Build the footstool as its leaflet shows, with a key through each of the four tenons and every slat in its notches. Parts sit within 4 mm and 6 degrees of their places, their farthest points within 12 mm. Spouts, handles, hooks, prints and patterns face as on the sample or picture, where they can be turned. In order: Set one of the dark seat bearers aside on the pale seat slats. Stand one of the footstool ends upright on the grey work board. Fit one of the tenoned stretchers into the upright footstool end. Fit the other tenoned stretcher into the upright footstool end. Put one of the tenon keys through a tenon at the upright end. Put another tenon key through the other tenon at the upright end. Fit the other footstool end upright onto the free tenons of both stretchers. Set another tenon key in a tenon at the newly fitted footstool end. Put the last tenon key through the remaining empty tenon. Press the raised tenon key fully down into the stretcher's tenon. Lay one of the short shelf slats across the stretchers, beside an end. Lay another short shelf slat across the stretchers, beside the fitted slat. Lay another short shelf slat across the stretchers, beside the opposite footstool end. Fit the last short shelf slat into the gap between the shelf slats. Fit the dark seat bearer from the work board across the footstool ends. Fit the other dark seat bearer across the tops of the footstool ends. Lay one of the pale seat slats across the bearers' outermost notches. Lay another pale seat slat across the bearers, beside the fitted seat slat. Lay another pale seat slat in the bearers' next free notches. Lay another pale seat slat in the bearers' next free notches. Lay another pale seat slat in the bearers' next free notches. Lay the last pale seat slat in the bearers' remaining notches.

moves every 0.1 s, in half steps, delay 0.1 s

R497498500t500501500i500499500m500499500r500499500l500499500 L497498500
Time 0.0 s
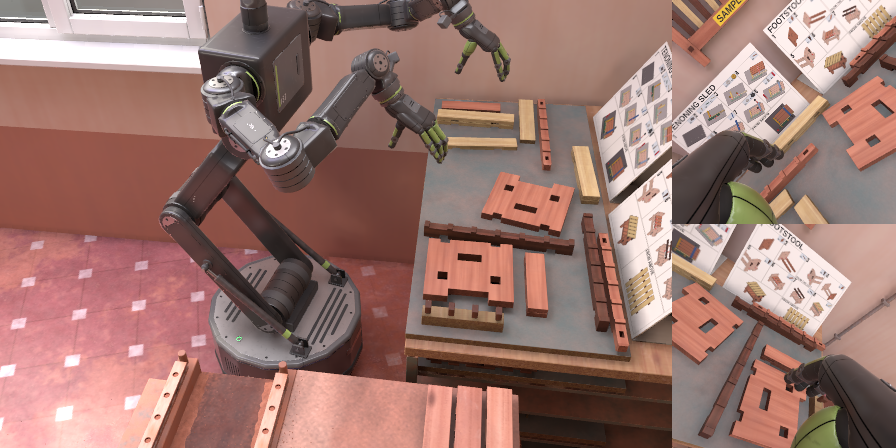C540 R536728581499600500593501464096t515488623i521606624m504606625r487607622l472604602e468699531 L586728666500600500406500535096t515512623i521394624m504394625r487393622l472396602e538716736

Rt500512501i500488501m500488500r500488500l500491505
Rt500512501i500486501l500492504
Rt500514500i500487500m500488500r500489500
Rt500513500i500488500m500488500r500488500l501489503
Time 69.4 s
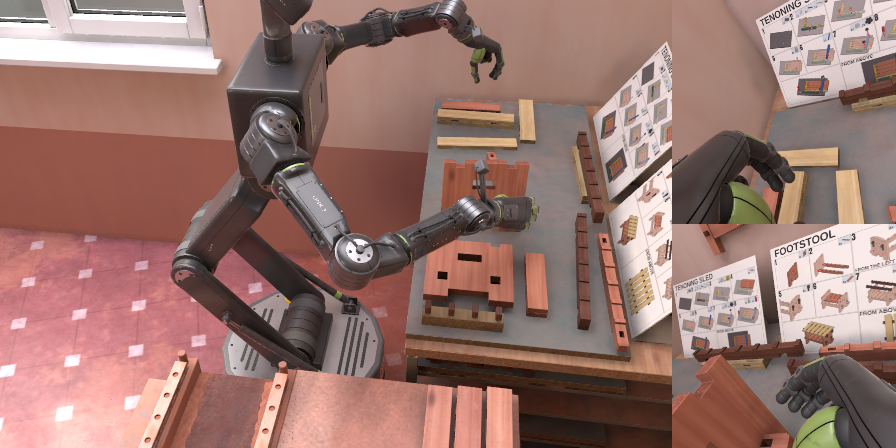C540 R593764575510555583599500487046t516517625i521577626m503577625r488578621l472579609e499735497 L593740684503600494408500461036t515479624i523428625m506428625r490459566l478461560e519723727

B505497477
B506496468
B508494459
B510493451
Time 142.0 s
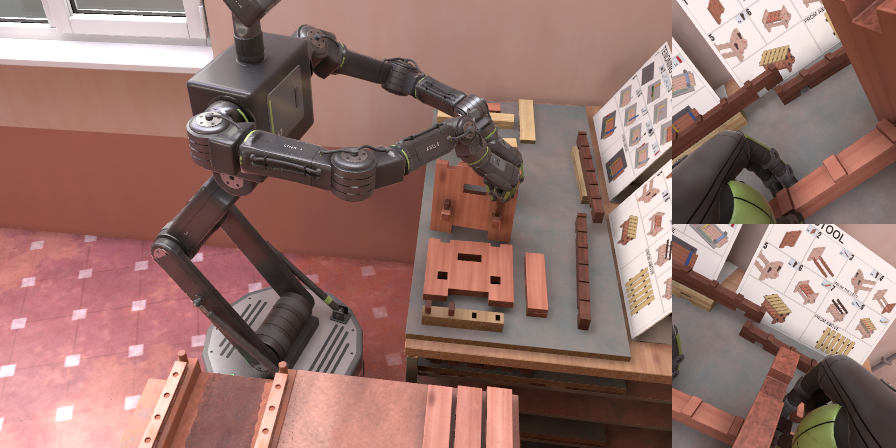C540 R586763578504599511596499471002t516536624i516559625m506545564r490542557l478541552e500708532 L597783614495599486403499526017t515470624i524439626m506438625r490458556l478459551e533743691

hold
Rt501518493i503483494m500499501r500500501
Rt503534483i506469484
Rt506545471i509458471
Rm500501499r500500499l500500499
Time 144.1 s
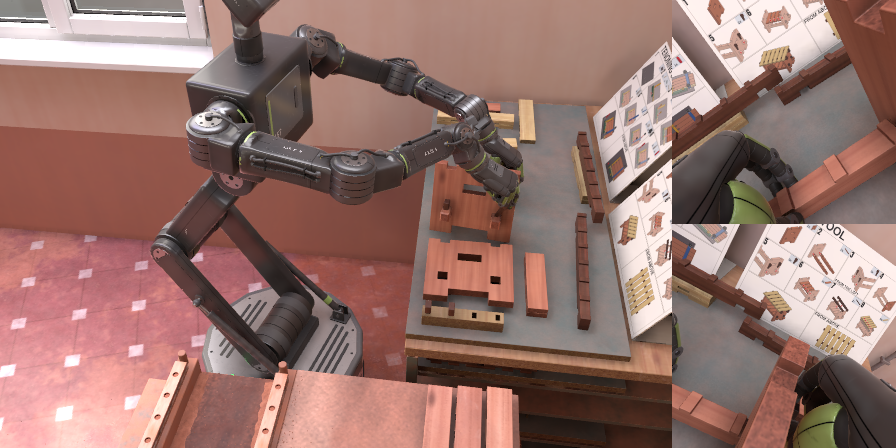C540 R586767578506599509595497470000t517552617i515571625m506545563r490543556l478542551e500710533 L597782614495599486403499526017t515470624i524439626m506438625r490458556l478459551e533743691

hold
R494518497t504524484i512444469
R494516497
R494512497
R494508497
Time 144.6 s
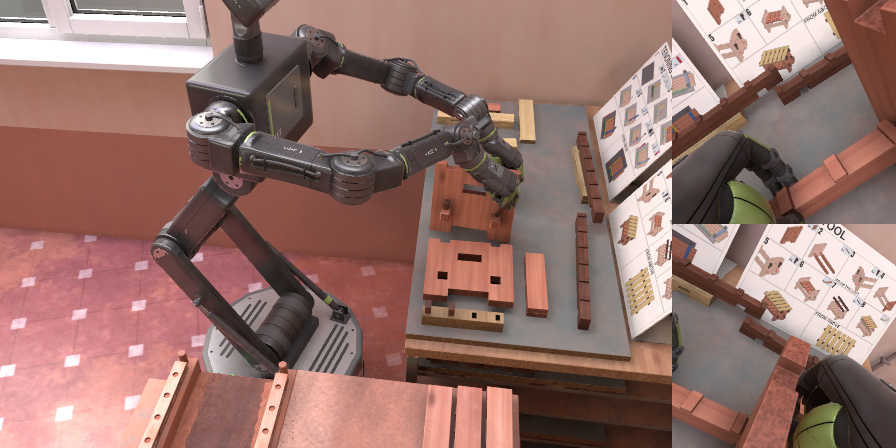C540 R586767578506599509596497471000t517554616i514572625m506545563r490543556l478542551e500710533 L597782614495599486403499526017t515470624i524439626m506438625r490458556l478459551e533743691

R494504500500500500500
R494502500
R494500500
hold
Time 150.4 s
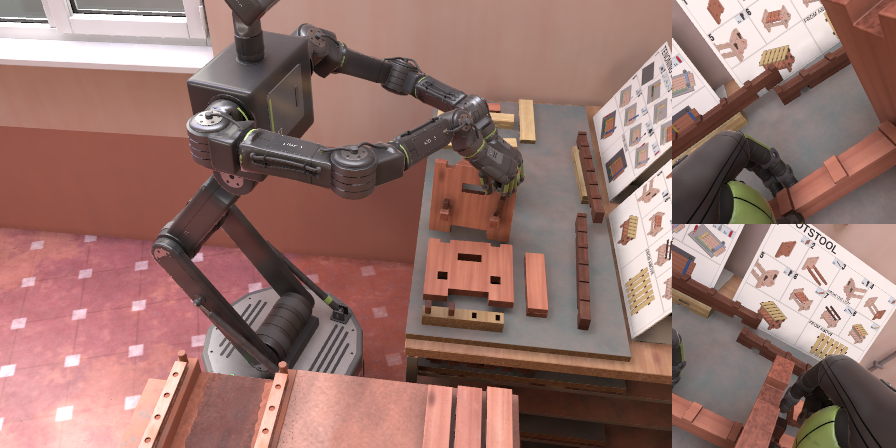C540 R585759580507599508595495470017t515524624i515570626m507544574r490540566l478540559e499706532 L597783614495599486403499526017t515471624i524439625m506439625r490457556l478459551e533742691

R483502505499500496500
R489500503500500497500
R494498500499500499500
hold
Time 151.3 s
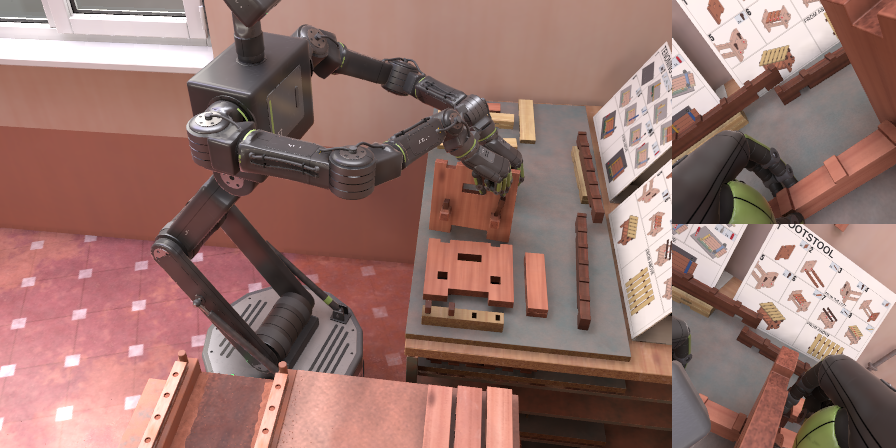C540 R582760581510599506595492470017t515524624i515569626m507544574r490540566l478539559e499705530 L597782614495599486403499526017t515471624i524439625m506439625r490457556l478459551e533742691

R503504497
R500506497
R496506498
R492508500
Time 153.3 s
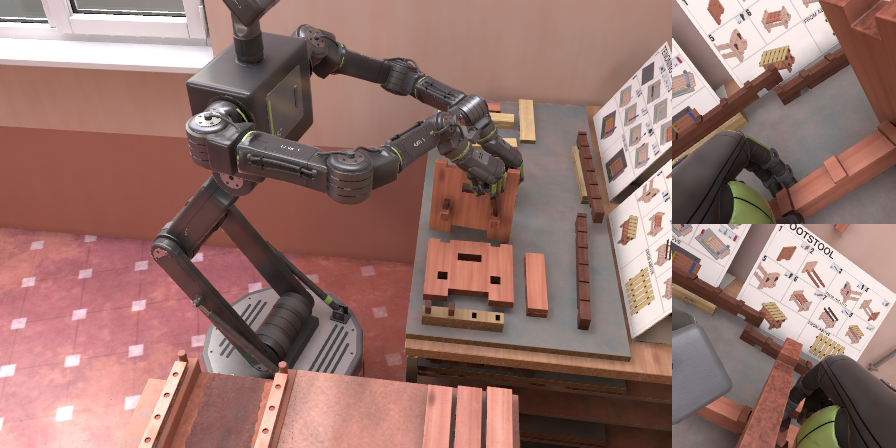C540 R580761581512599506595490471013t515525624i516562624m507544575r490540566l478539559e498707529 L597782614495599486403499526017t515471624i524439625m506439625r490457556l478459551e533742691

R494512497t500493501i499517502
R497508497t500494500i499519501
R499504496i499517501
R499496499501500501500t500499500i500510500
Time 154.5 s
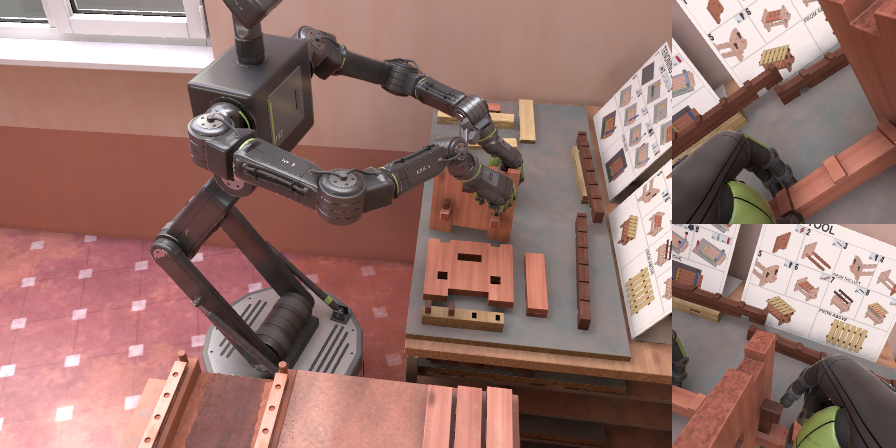C540 R583765575509594534596501472028t515517625i515577625m507544575r490540566l478539559e493712520 L597783614495599486403499526017t515471624i524439625m506439625r490457556l478459551e533743691

R500536492524500493500
R500532494521500493500
R501528499516500493500
R501522501511500495500
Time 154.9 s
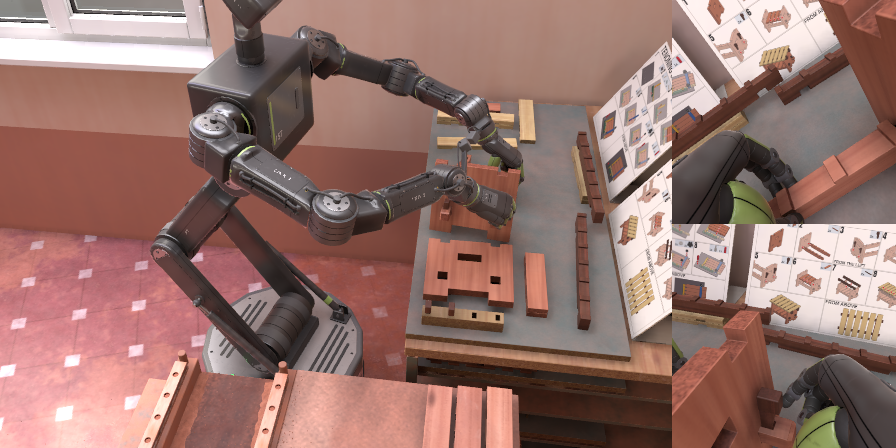C540 R584773575514586550596501472028t515517625i515577625m507544575r490540566l478540559e489722516 L597782614495599486403499526017t515471624i524439625m506439625r490457556l478459551e533743691

R500514506509500497500
R500510506
R500504506
R500500506
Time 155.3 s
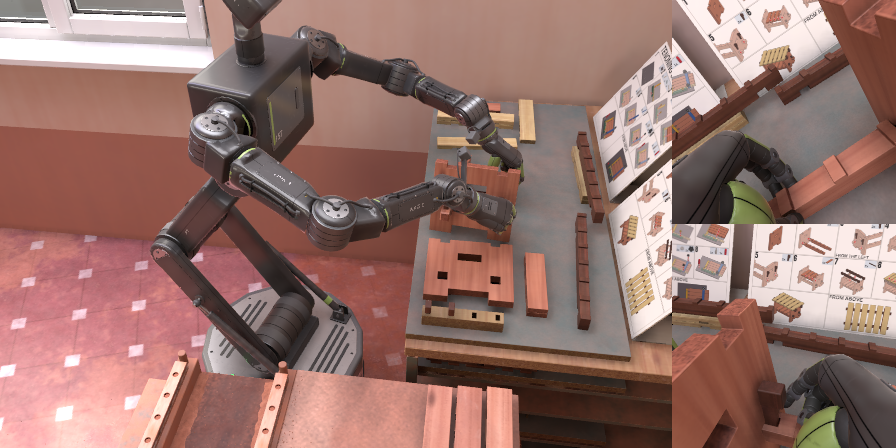C540 R585776576515583554596500472028t515517625i515577625m507544575r490540566l478539559e488726517 L597782614495599486403499526017t515471624i524439625m506439625r490457556l478459551e533743691

R497498503 Lt502480493
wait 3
R497498500 L497496497t504472489i498513496m500513494
R499498501501500499500 Lt504470488i498514495m500514493
L496494496t504469488i498515495m499515494
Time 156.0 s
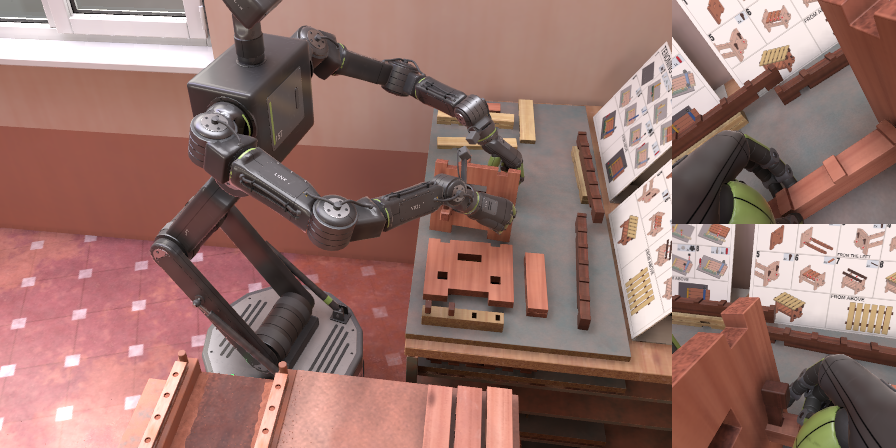C540 R585776576515583554596500472028t515517624i515577625m507544575r490540566l478540559e488726517 L597783614495599486403499526016t514470624i524439625m506439625r490457556l478459551e533743691

R498498504 L495494491
R500498506t501500500 L495494489
R500498508503500500500i501500500 L495494489
R500498508 Lt505469487i497515494m500516492
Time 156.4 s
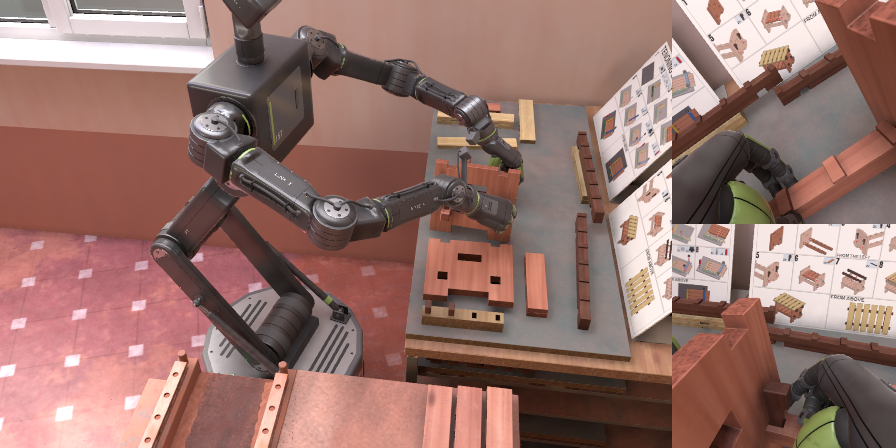C540 R585776577516583554596500472028t514517624i514576625m507544575r490540566l478539559e488727518 L597782613495599486403499525016t514470624i524439626m505439625r490457556l478459551e534743690

R498498510i501501500 L495494491
Rt503501500
hold
Rt504501500i502501501
hold
Rt503506500i501496500
R497496506t502505500i500495500
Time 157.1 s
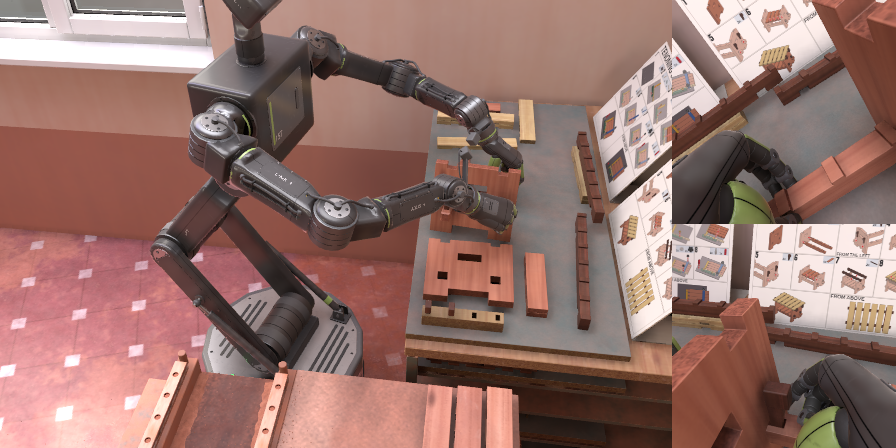C540 R585776577516583554596501471028t513517624i515576626m507544575r490540566l478540559e489727518 L597782613495599486403499525016t513470624i524439625m505439625r490457556l478459551e534743690

R497496503t502505500i500494500
R496494498t502505500 L496494493
R494490494 L497494497t507469487
R495482491494498500500t502511498i502487497m500500498r500500499 L497496500500500500500
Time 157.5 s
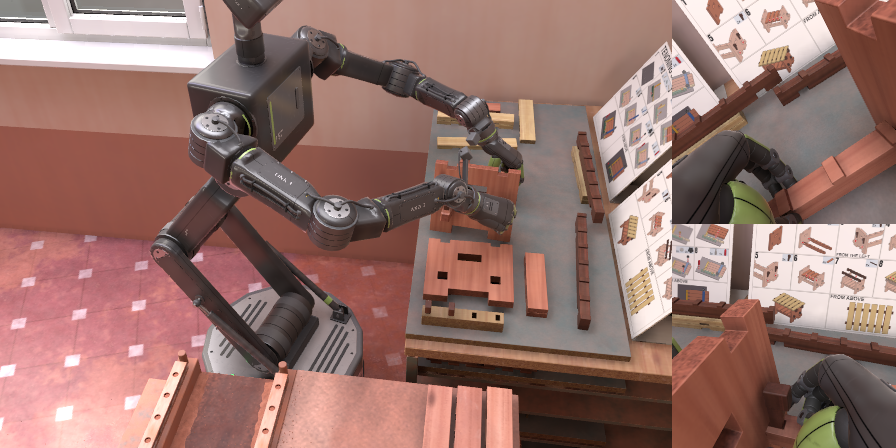C540 R585776576516582555596501472022t514521624i514572626m507544575r490540566l478540559e488727518 L597782613495599486403499525016t513470624i524439625m505439625r490457556l478459551e534743690

R496472490490498501500t502521494i503477493m500500497r500500497l501500498e507470499
R496462496484500504500t502523493i503477492m500500497
R496456501479500507500t500492502i499511503m499500502r500500501l500500501 L500496500501500499500
R495454513474500508500t499483505i497520505m499500502 L497496500
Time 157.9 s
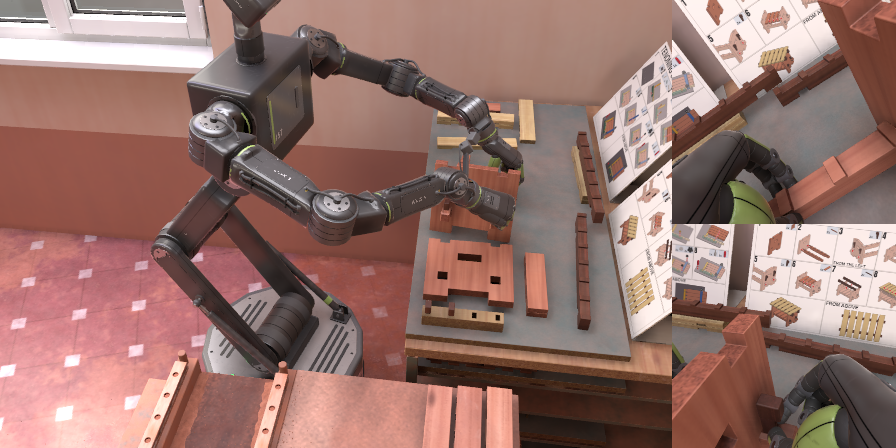C540 R585771574514586549596500472000t516540620i517553621m507544572r490540564l479540557e489721517 L597782613495599486403499525016t514470624i524439625m505439625r490457556l478459551e533743690

R497460511477500505500t500484504i498517504
R496480504t500494501i500505500m500500501r500500501
Rt500499500i500499500
Ri500498500
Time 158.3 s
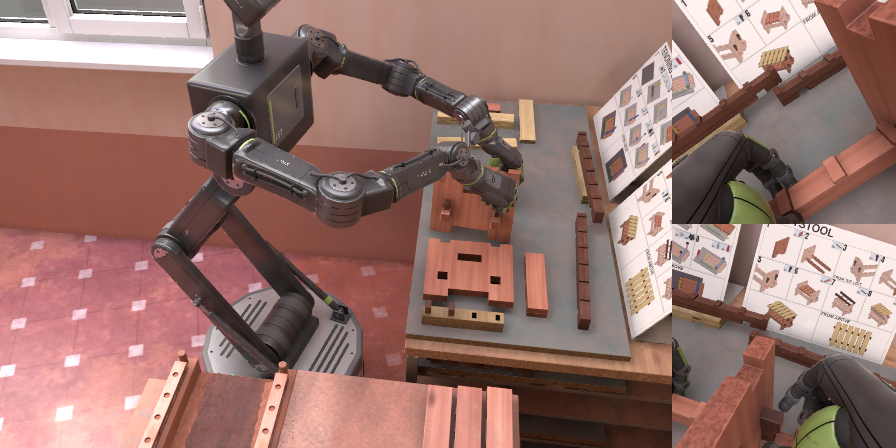C540 R585764576511593536596500472019t515524625i515571626m506544574r490540566l478539559e493714520 L597782613496599486403499526016t514470624i524439625m505439625r490457556l478459551e533743690

R497494500499500501500
R497488503493500501500
R494480506487500501500
R494474508480502500500
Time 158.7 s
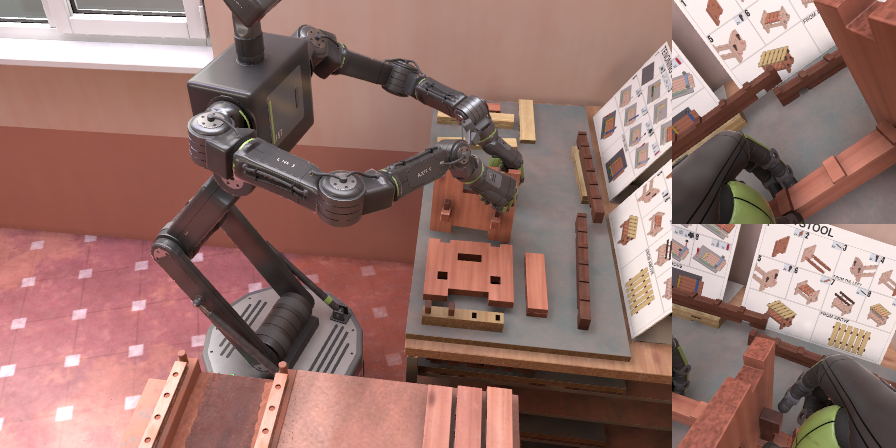C540 R585764576510594534596500472018t515524624i515570626m506544575r490540566l478539559e493713521 L597782613496599487403499526016t514470624i524439625m505439625r490457556l478459551e534743690

R493474513473502495500
R488482517471502489500 L497498500
R487490515473504487500
R487496515479504490500
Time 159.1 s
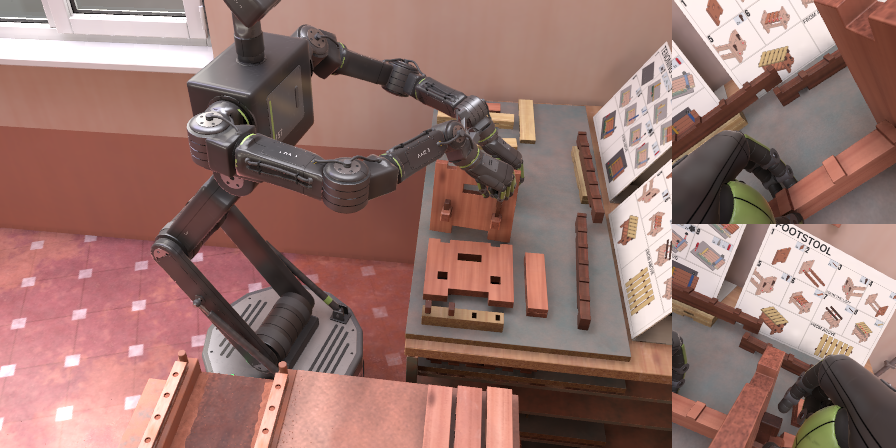C540 R584759578514598516596491472018t515524624i515570626m506544575r490540566l478539559e496708524 L597782613496599486403499526016t514470624i524439625m505439625r490457556l478459551e533743690

R488500511487502493500
R489502508
R493502504499500499500
R496500501
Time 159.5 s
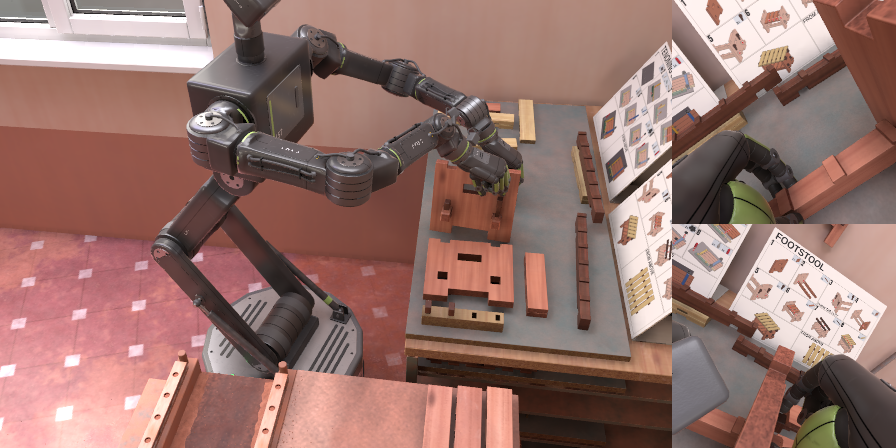C540 R582760580519598505594483471018t515524624i515570626m506544575r490540566l478539559e497707527 L597783613496599486403499526016t514470624i524439625m505439625r490457556l478459551e533743690

hold
hold
R496500498
R496502501
R494504503499500501500
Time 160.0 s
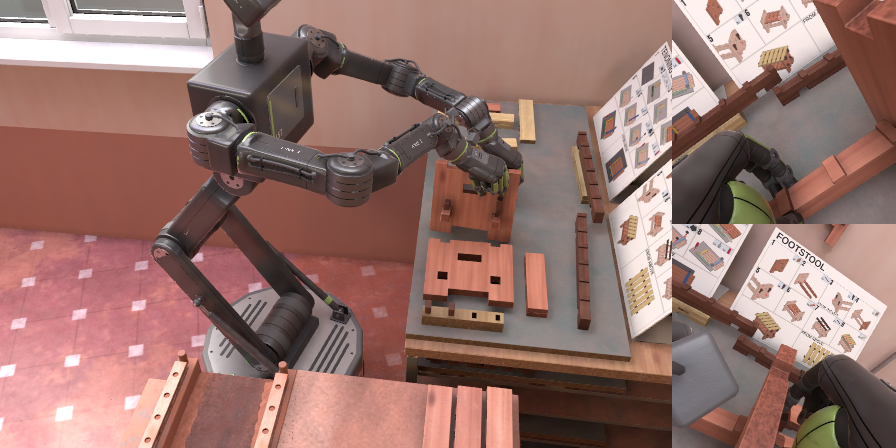C540 R581760580520598505594483471018t515524624i515570626m506544575r490540566l478539559e497707527 L597783613496599486403499526016t514470624i524439625m505439625r490457556l478459551e533743690

R494506503
R494506500
R494506500
R493508498e500498500
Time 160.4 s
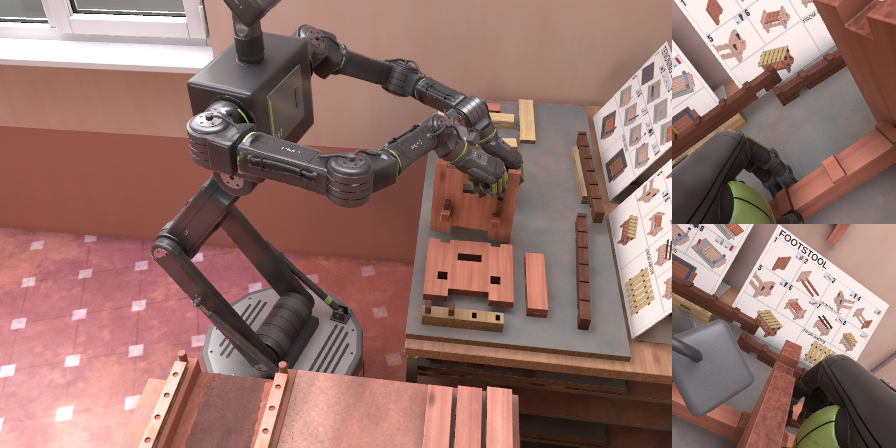C540 R581761581519598504594483472018t515524624i515570626m506544575r490540566l478539559e498708528 L597783613496599486403499526016t514470624i524439625m505439625r490457556l478459551e533743690

R492510497
R492514497i500498499
R493516496i500497499
R493518496
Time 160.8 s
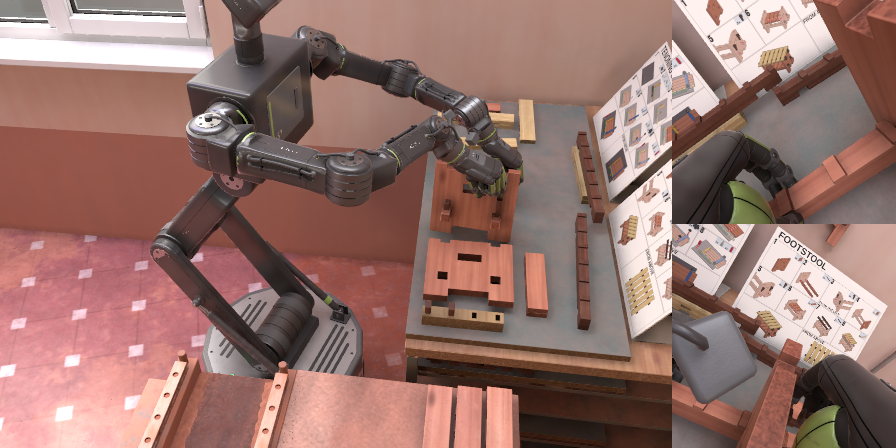C540 R580762581520598504594482472019t515524624i515572626m506544575r490540566l478539559e498707527 L597782613496599486403499526016t515470624i524439625m505439625r490457556l478459551e534743690

R494518497i500496500
Ri500495500
hold
R494518497i500494500
hold
Ri500494499
R493520496i500493499
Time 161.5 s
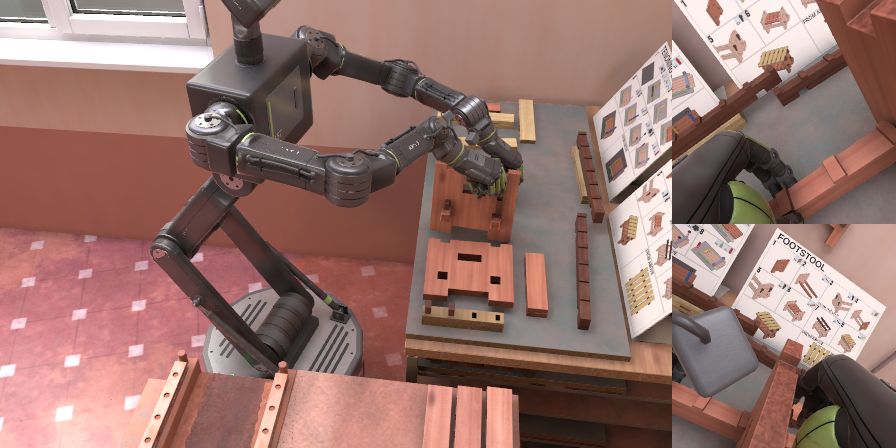C540 R580762581521598504594481472019t515524624i515571626m506544575r490540566l478539559e497708527 L597782613496599486403499526016t515470624i524439625m505439625r490457556l478459551e534743690

R492524497
R490528496
R489532494
R489536494503502506500
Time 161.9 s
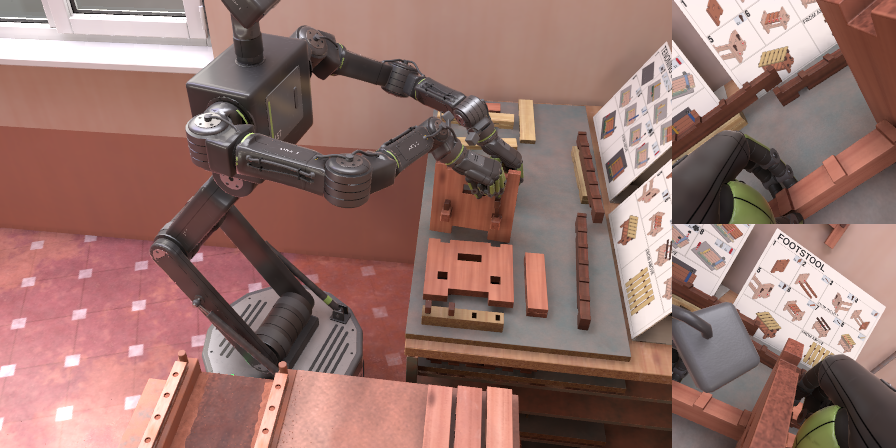C540 R580762581522598504594480472017t515524624i515568625m506544575r490540566l478539559e497708527 L597782613496599486403500526016t515470624i524439625m505439625r490457556l478459551e534743690

R487538495
R487540495i500499501
R490542496t501500500
hold
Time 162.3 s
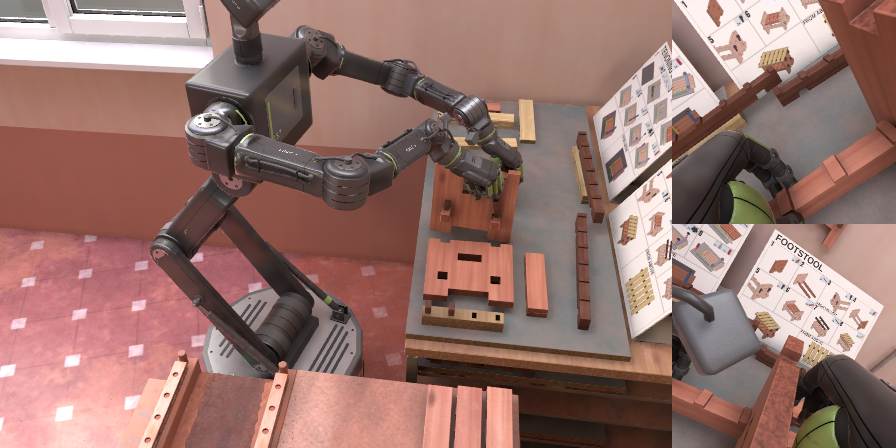C540 R579763580523597504594479472017t515524624i515568625m506544575r490540566l478539559e497709526 L597782613496599486403500526016t515470624i524439625m505439625r490457556l478459551e534743690

Rt501500500i501498501
hold
hold
Ri500496500
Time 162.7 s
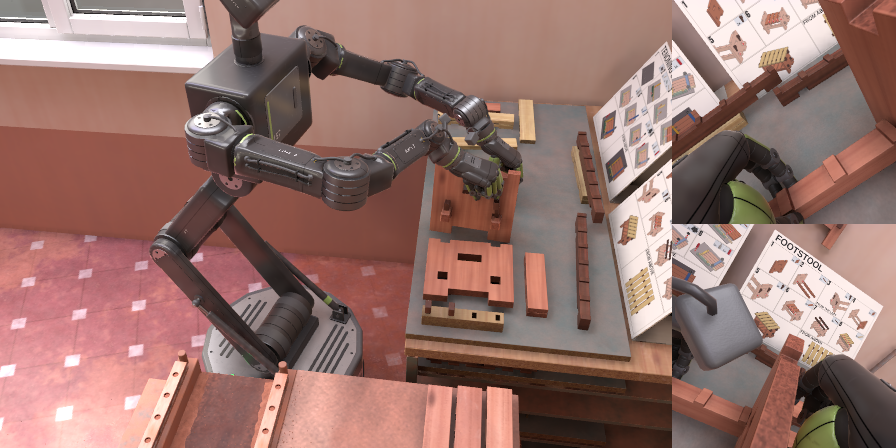C540 R579763580523597504594479472018t515525624i516570626m506544575r490540566l478539559e497709526 L597782613496599486403500526016t515470624i524439625m505439625r490457556l478459551e534743690

hold
Ri500494499
hold
R492526497i500493498
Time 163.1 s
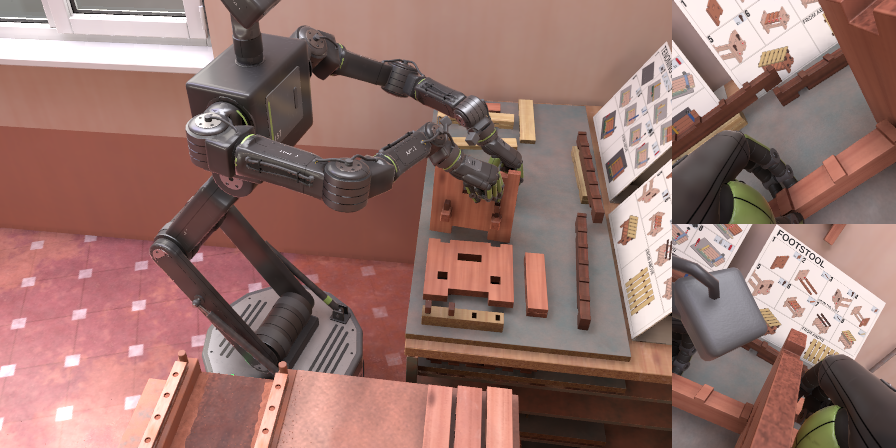C540 R579765580522597504594480471018t515525624i515572626m506544575r490540566l478539559e497710526 L597782613496599486403499526016t515470624i524439625m505439625r490457556l478459551e534743690

hold
R493528496i500492499
R494528494503500506500
R494532494i500492499
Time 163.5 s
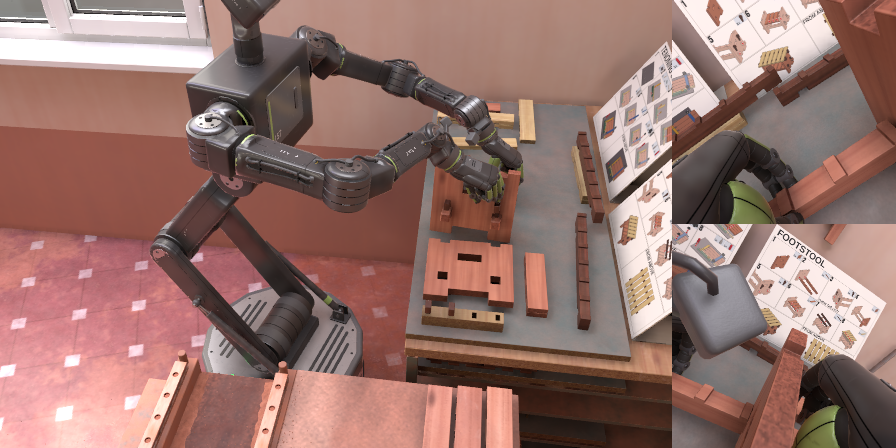C540 R579765580522597505594480472018t515524624i515571625m506544575r490540566l478539559e497710526 L597782613496599486403499526016t515470624i524439625m505439625r490457556l478459551e534743690

R492534494504502507500i500492499
R492534494
R493534496i501492499
R492534497 Lt504469487
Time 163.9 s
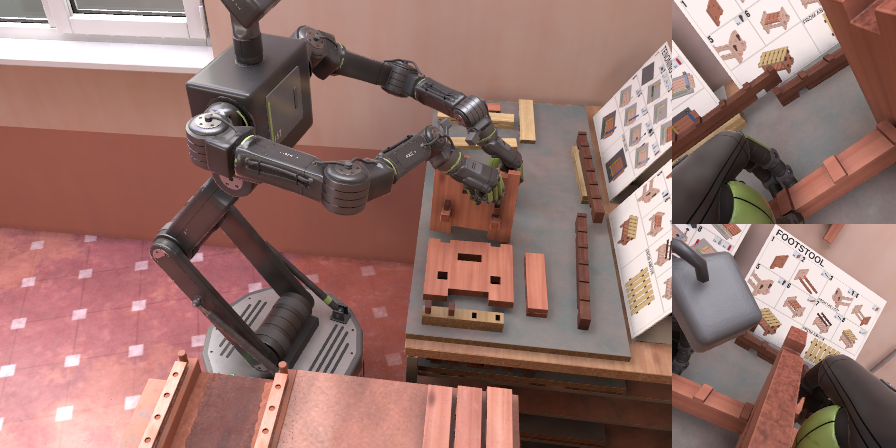C540 R579766580523597506594479471018t515524624i514570625m506544575r490540566l478539559e496711525 L597782613496599486403500526016t515470624i524439625m505439625r490457556l478459551e534743690

hold
hold
R492534497i501492499
R493536498
R496536498
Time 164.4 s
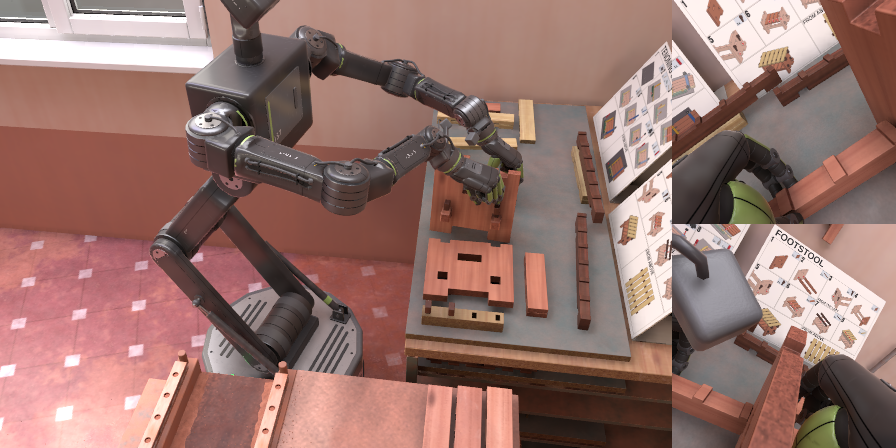C540 R579766579524597506593479471018t515524624i515570625m506544575r490540566l478539559e496711525 L597782613496599486403500526016t515470624i524439625m505439625r490457556l478459551e534743690

R496538498i501492500
R494540500i500492500
R493542498i500493500
R492542497
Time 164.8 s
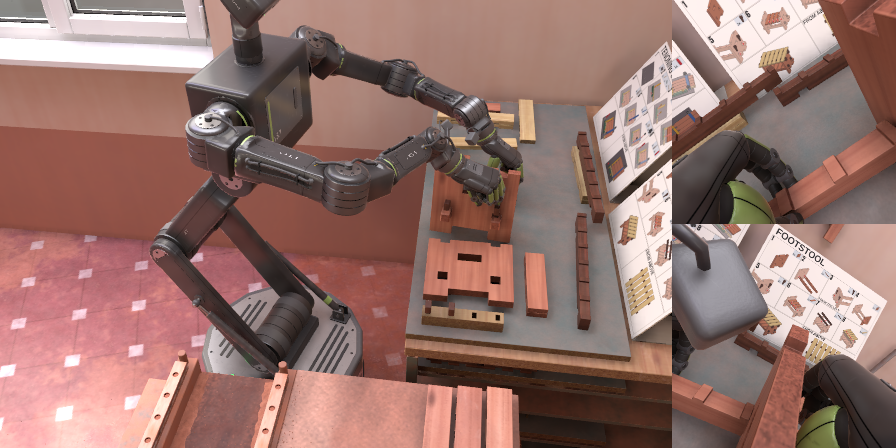C540 R580767580523597506593479471017t515524624i515568625m506544575r490540566l478539559e497712526 L597782613496599486403500525016t514470624i524439625m505439625r490457556l478459551e534743690

R492540497i500494499
R492538497
R492536497i500495499
hold
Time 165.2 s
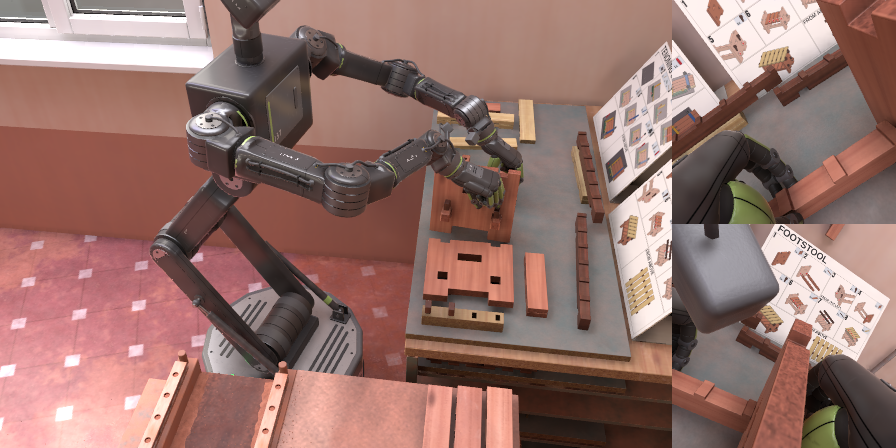C540 R580769579523597506594479471016t515525624i515568625m506544575r490540566l478539559e496713526 L597782613496599486403500525016t514470624i524439625m505439625r490457556l478459551e534743690

hold
Ri501496500
hold
R492530497
R493526498501500507500t501499500i500496500
R494518497500500506500i500496500 L500498497
R494508497500500503500t501499501i500497500e499494499 L500498497499502501500
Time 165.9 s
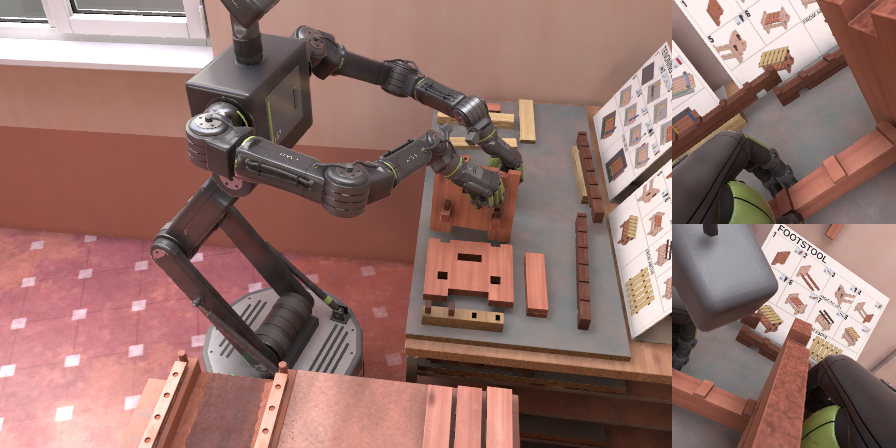C540 R580769579523597505594479471017t515525624i515568625m506544575r490540566l478539559e496713526 L597782613496599486403499525016t514470624i524439625m505439625r490457556l478459551e534743690

R494496497 L500498497
R496482496501502501500 L500498497500502500500
R493464493i499499500 L497498497500502500500
R492454489501500499500t500501499i500502500 L497498497499502501500
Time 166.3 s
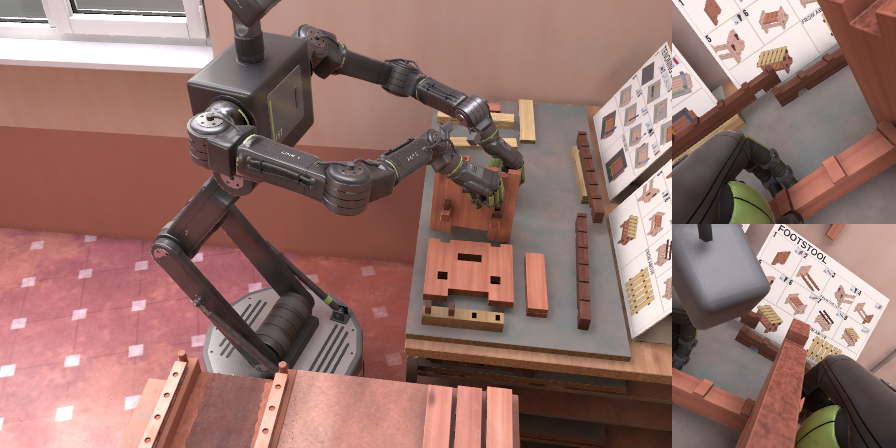C540 R580768579523597505594480471017t515523625i516566625m506544575r490540566l478539559e496711525 L598783612495599486404499527016t514470624i524440625m505439625r490457556l478459551e534743690

R492456480i500503500 L497498497499502501500
R491462479
R493472479 Lt505470488m500516492
R495482486
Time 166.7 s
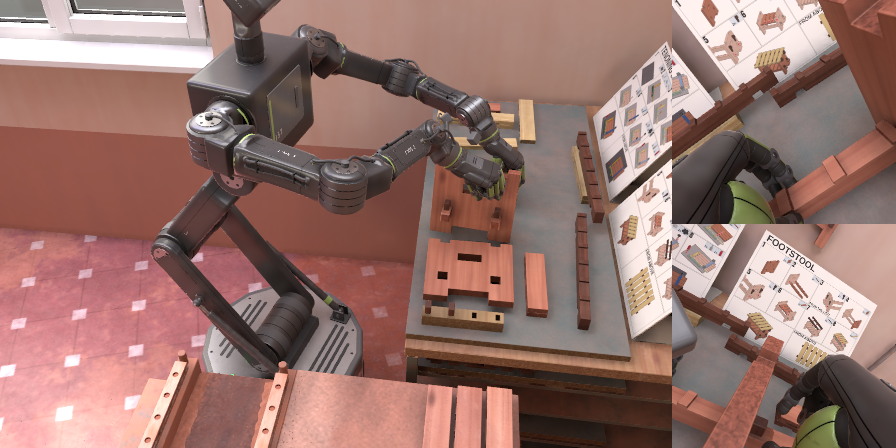C540 R579759575524597506593479471017t516525624i515568625m506544575r490540566l478539559e494707521 L598783612494599485404498528016t514470624i524439625m505439625r490457556l478459551e534743690

L499498499
L499498499500502500500
R497498500
hold
